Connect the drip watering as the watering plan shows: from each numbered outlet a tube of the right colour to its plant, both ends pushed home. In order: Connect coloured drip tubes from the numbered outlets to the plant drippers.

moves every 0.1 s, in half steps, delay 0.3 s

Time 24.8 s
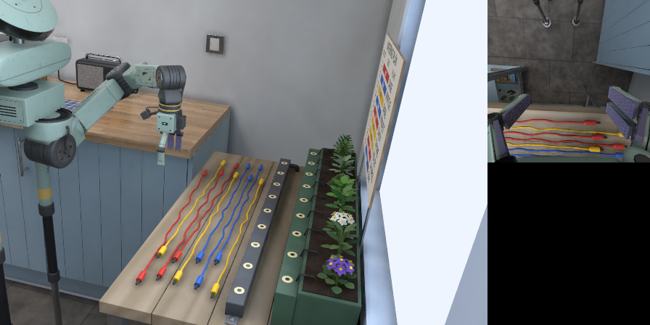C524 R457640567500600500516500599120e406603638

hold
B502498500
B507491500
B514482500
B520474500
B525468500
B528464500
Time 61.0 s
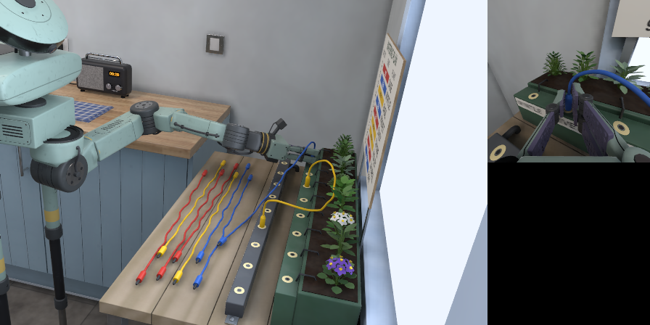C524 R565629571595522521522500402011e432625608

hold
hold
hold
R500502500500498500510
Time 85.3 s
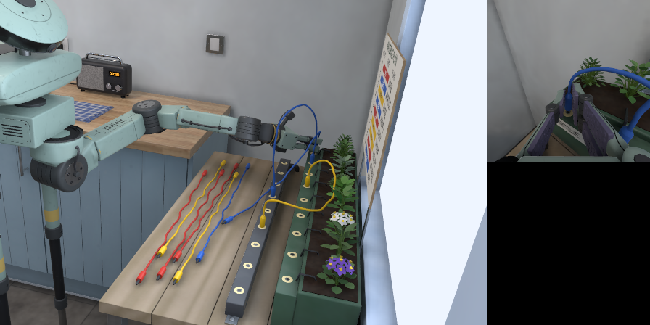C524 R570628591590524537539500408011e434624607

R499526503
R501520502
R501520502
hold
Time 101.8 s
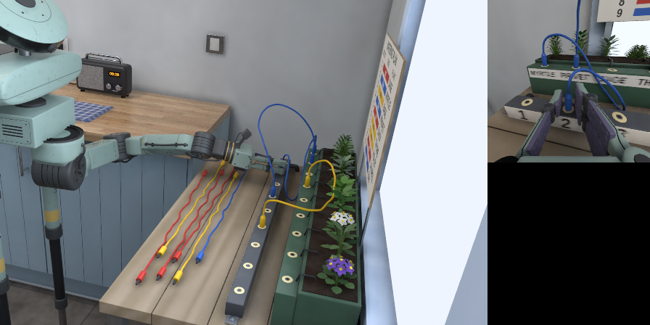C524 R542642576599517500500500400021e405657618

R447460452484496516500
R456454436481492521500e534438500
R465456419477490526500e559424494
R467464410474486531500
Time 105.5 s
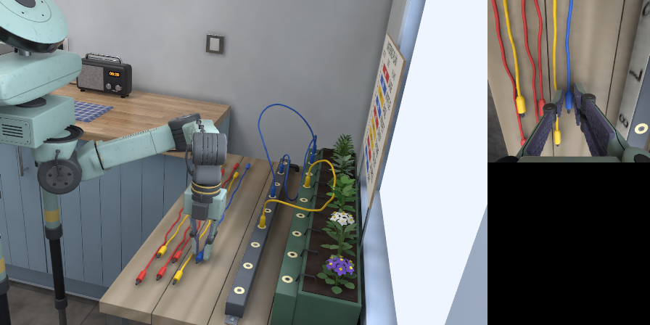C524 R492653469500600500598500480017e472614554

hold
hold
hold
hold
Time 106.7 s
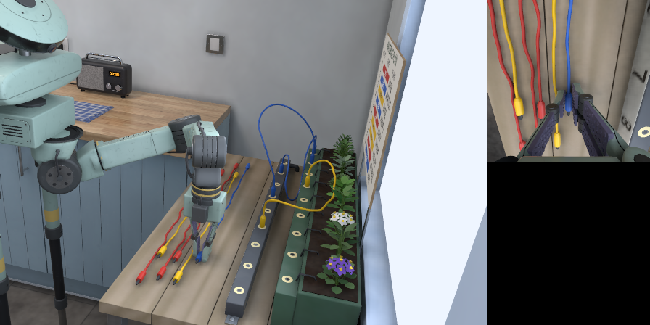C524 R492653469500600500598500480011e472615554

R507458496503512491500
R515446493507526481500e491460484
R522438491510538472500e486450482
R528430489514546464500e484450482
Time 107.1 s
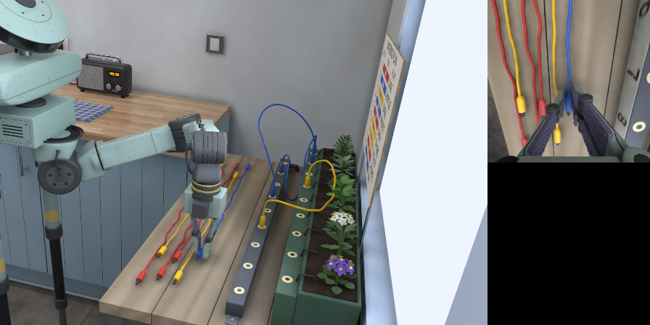C524 R493648468503600501597497476011e472612553

R534422487516554457500e481450485
R537420486517556455500e479452492
R541418483520558452500e476454497
R542418480522558451500e480466504
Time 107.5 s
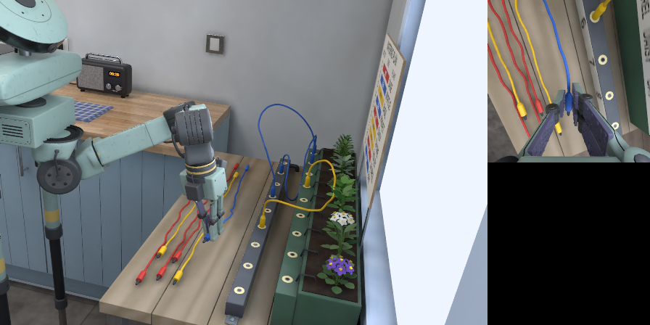C524 R499634466529596505581478445011e468602549

R544422480521558449500e494494508
R546424479523558448500e506518513
R546432479523554448500e508524518
R546442479522550451500e512532524
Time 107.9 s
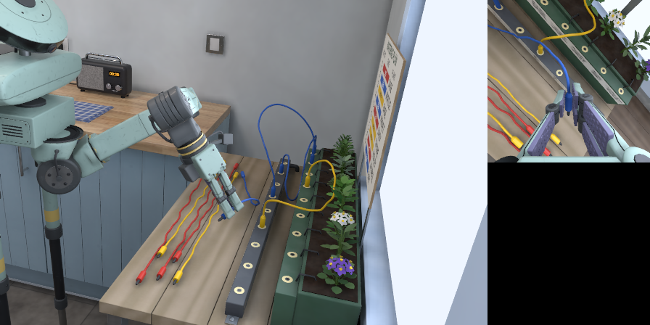C524 R508616462562579499539468414011e465595549

R551452475522548451500e516544524
R560464472519544454500e523560520
R568480470516538457500e521560519
R571494467512532460500
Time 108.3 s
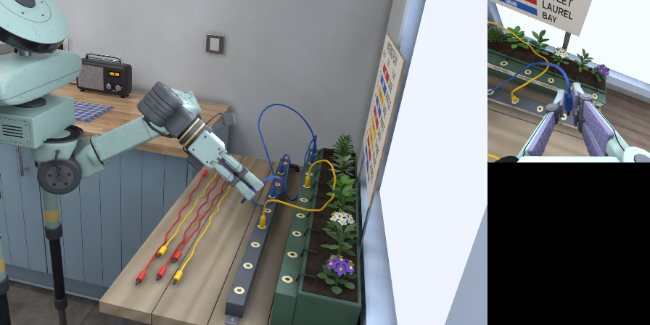C524 R518602457583553482492479403011e467602553

R567506468510528467500
R562514472509522474500
R548530478503512484500
R535546485500506494500
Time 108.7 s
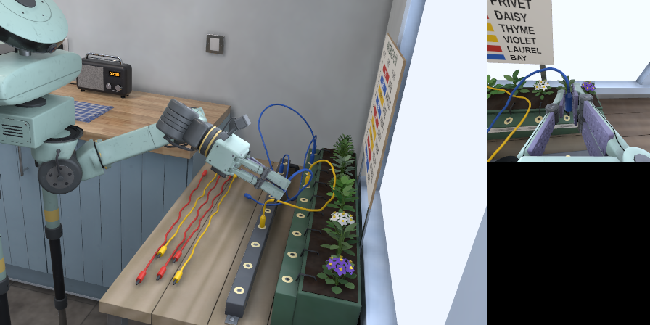C524 R533600450588531465465496407011e471612556

R517558493
R506562498
R500562500
R500560500
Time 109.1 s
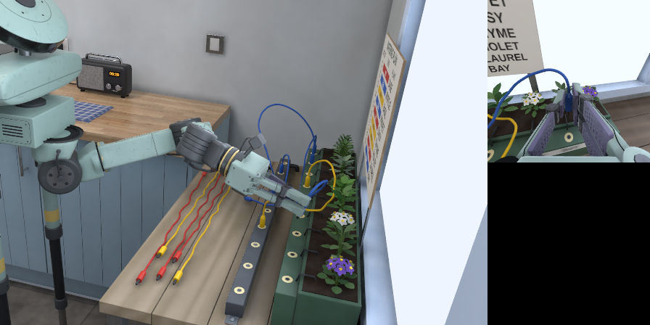C524 R540608447588526461459501409011e473619556

R500548500
R500534500
R500518500
R500510500
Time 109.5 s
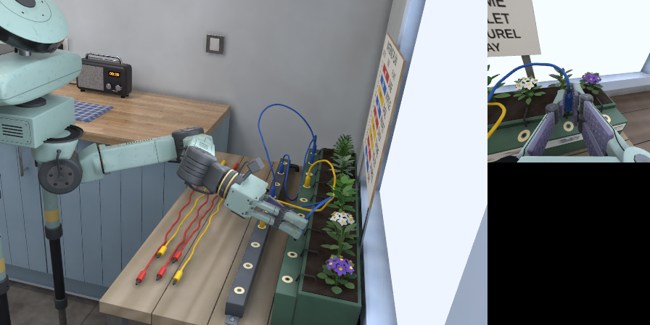C524 R540620447588526461459500409011e474626558

hold
hold
hold
hold
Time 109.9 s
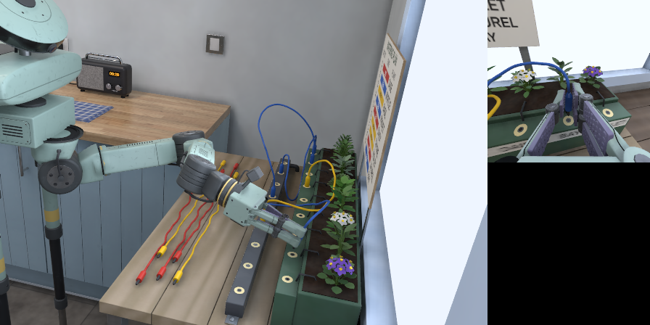C524 R540623447588526461459500409011e474627558

hold
hold
hold
hold
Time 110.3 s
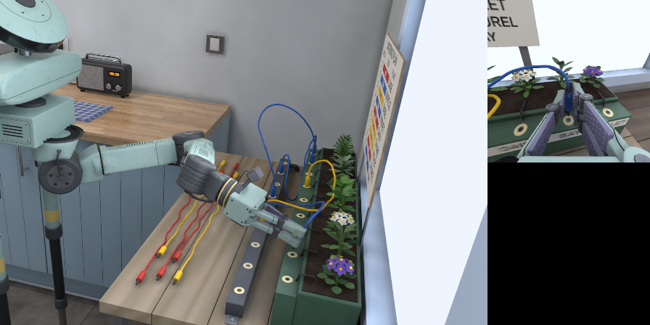C524 R540623447588526461459500409011e474627558

hold
hold
hold
hold
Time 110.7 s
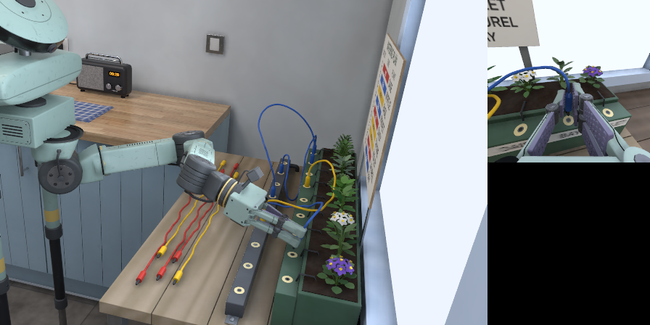C524 R540623447588526461459500409011e474627558

hold
R500508500
R500518500
R500518500
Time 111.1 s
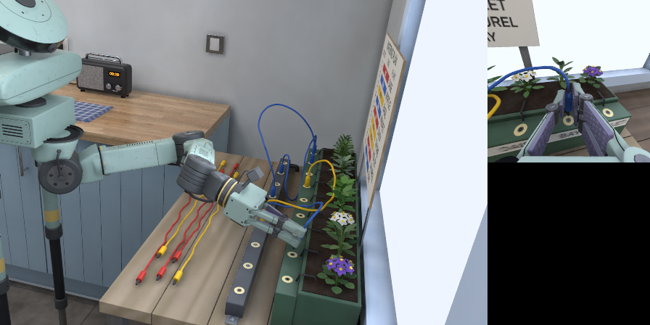C524 R540623447588526461459500409011e474627558

R500514500
R496514501
R493516504
R491514505
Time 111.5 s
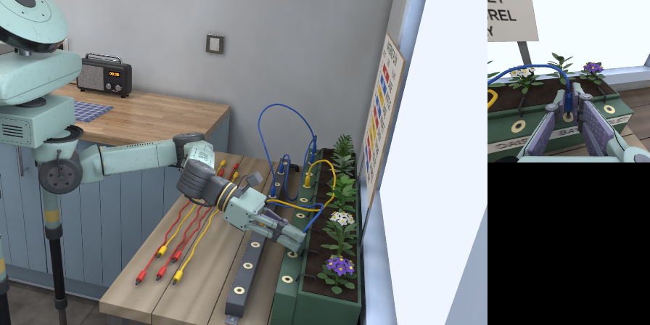C524 R540626447588526461459500409011e474629558

R493520504
R495522504501500502500
R497522503500500500500
R497526503500500500500
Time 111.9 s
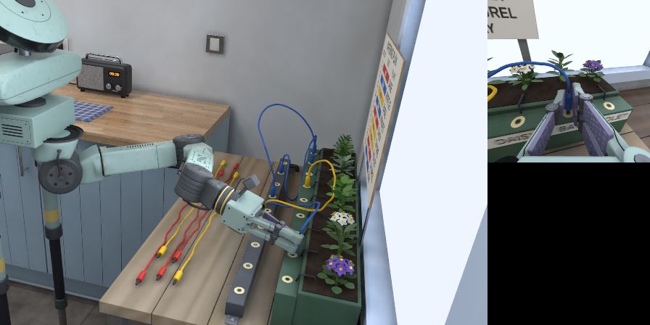C524 R539628447589524460459500409011e474631559

R499526503
R501526502
R501520502503498503500
hold
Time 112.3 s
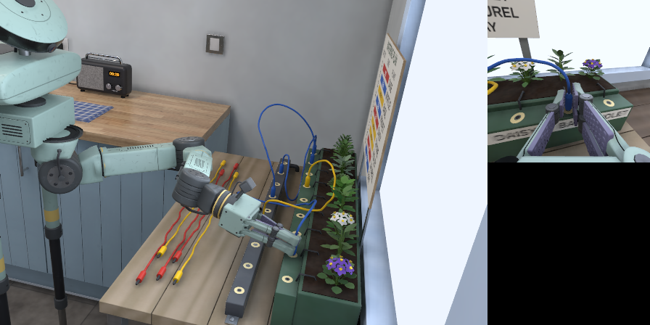C524 R538630447589521459459499409011e474634560

R501518502
R503510501
R503502501
R501500502
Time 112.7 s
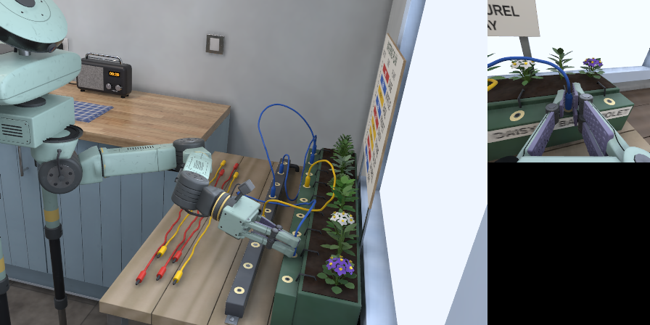C524 R538630447589520460459500409011e474634560

hold
hold
R501500502501500502510
hold
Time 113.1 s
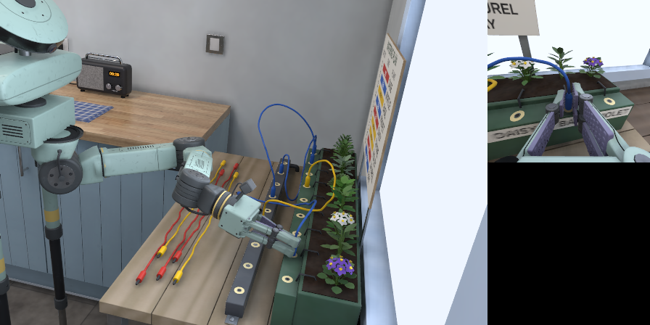C524 R538629447589522460459500409011e474633560

hold
hold
R490494503
R476486510
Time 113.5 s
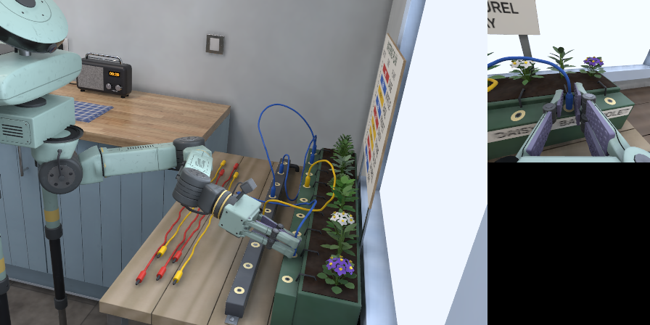C524 R538630448589523460459499409021e474633560

R465464515
R464436518
R470414512
R485402507
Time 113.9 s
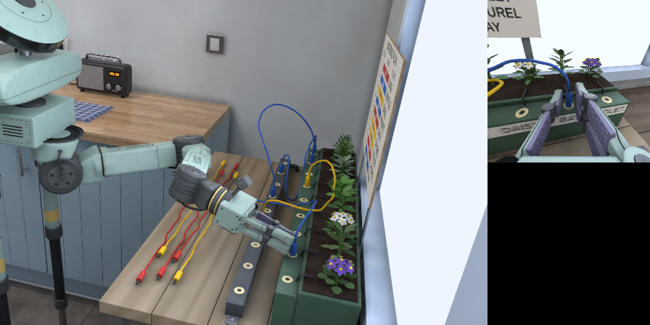C524 R534626450589523460459499409021e473631562

R499408509498492486500e492450494
R501422523491480459500
R498444539484476442500
R494472552480484437500
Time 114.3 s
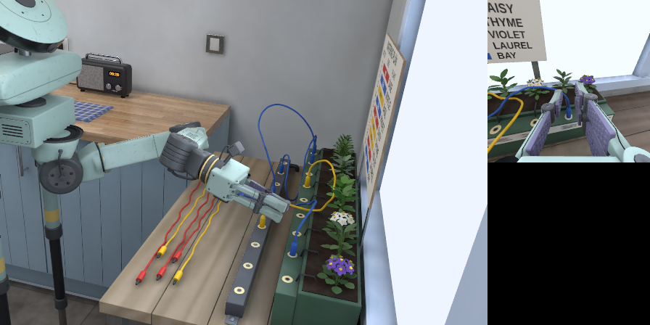C524 R530606452590519462461500408021e471620562

R493490563480498437500
R489496571483514440500
R485498578488528443500e442588615
R481498586496538449500
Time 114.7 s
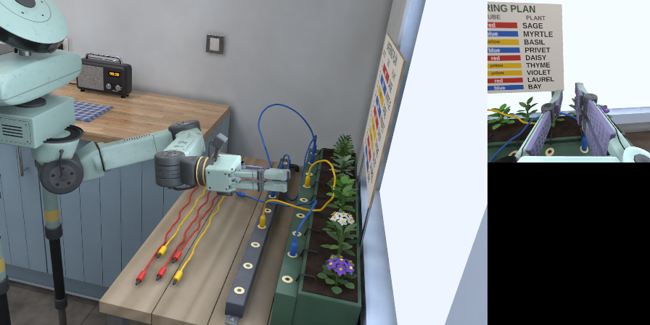C524 R529598462593475472472502404021e469626569

R481500590507540458500
R481504597517536467500
R483508598526530481500
R486512599535524497500
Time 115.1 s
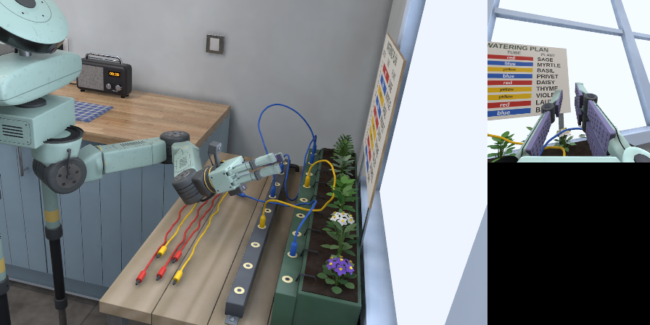C524 R526597480568443454452512413021e454645593

R491518602546518519500
R494528599554510537500
R491534595559506552500e404396554
R490540594563502566500
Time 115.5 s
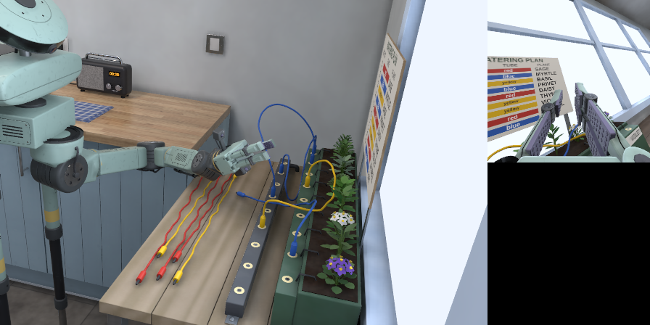C524 R523599502557457430437533429021e432656608

R490546585566498569500
R490548579567496571500
R490550575568492573500
R490552566568492573500e540374443
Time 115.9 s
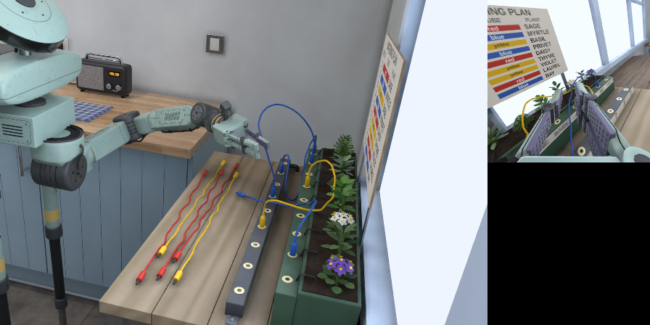C524 R521608522561518423422530445021e414629617

R489552558568492573500e589426436
R491550549569490572500e622466427
R492546534571488565500e619464413
R493540517573488558500e602442394
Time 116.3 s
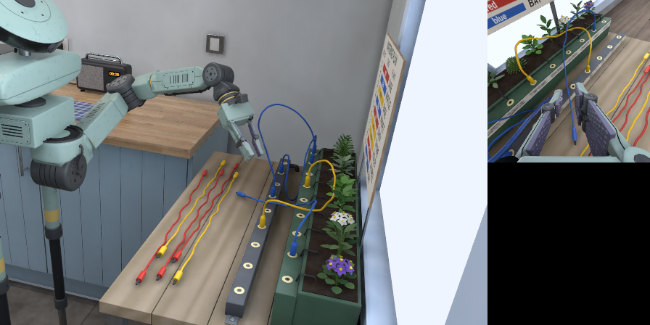C524 R518618537537578450413510451021e421603606

R496530506557490540500
R498522501531494517500
R500518500
hold
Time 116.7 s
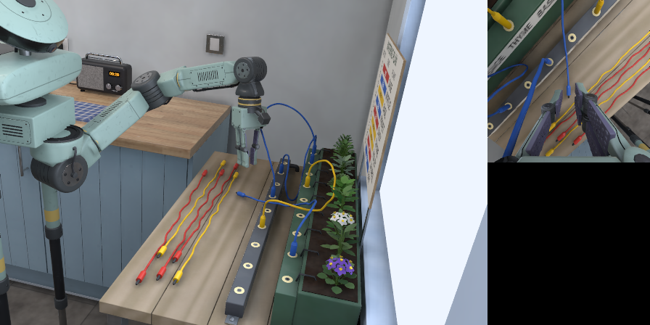C524 R516626542502600496416499445021e441594588

hold
hold
hold
hold
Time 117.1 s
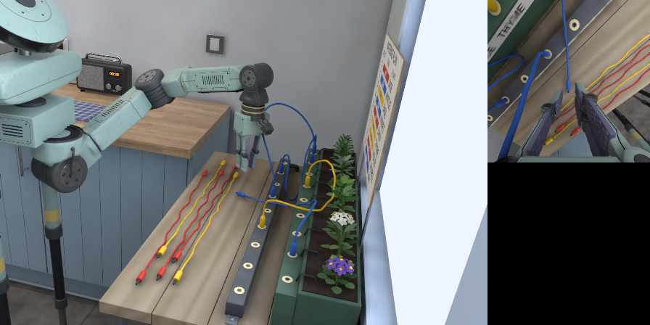C524 R516628542500600500417500445021e442594587

R502514499500502500497
R500528500
R501540502
R501548502
R501556502
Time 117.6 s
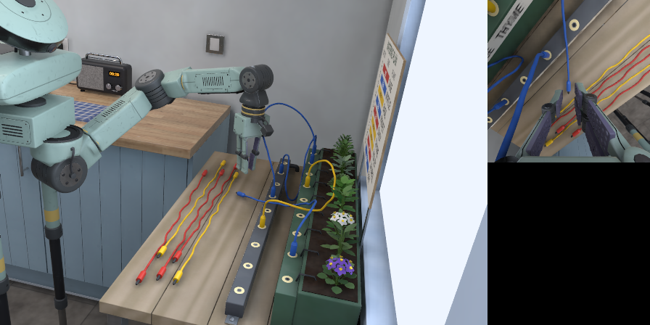C524 R516631542500600500416500445018e442595588

R500558500
R500556500
R500550500
R500542500
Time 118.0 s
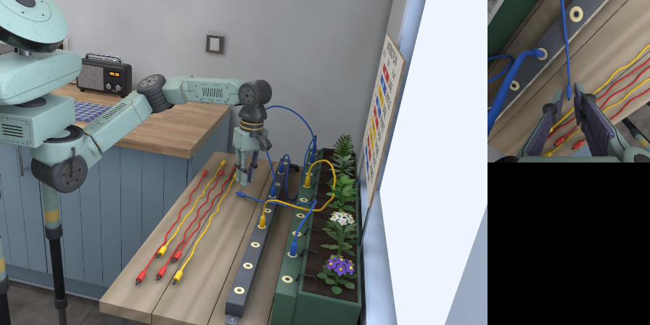C524 R516643542500600500416500445018e442600591

R500532500500500500482
R500516500
R500504500
hold
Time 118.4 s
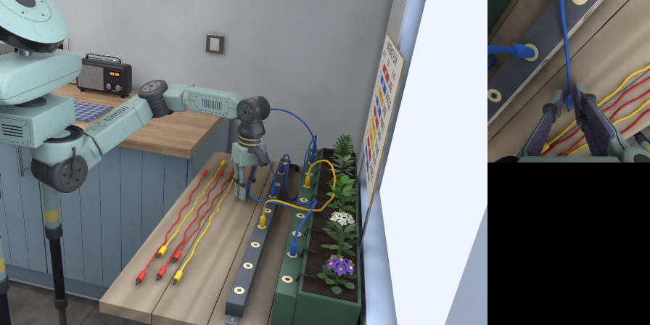C524 R516652542500600500416500445018e443604593

hold
hold
hold
hold
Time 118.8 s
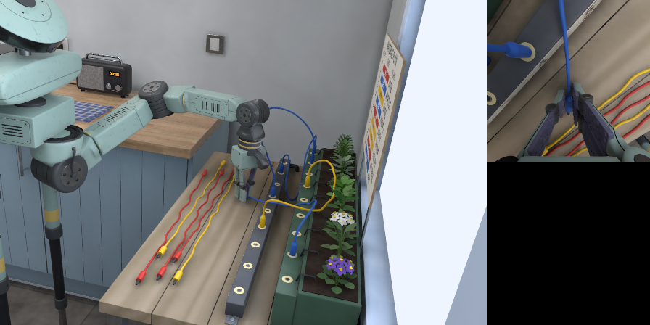C524 R516653542500600500416500445011e443604593

R500498500
R500488500
R499474496
R497462478498494494500e499488492
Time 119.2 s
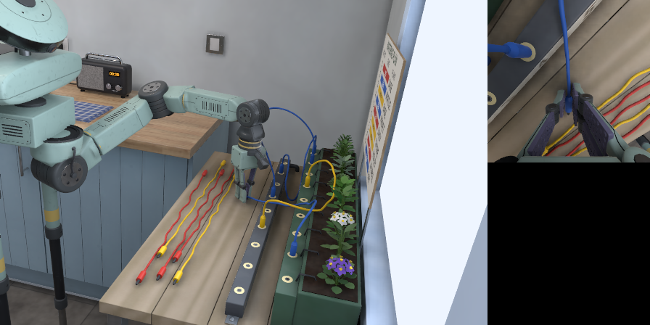C524 R516653542500600500416500445011e443604593

R494454456498488488500e504498494
R492446437498484482500e504494492
R492442423495480478500e512494486
R491440406493478473500e517496482
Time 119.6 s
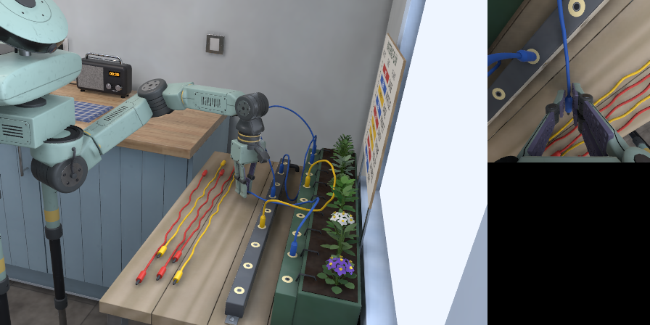C524 R516645537505600499419504442011e443603592

R488444399492476469500e524496476
R487450387490474468500e533502466
R486458377486476464500e540502456
R486472370484476463500e546506447
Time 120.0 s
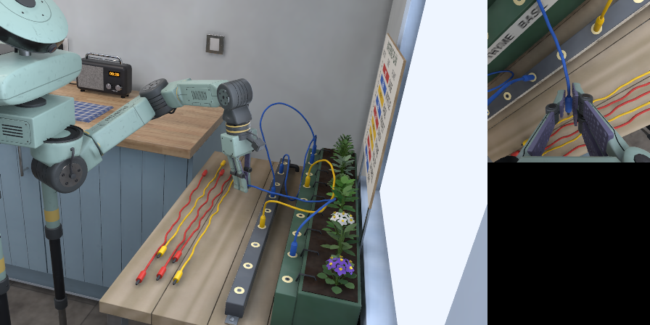C524 R514632518525597498432516429011e446601588

R484482364480478462500e547502439
R484492364477480461500e551508431
R482496367477484461500e549508423
R482498367474486460500e552516412
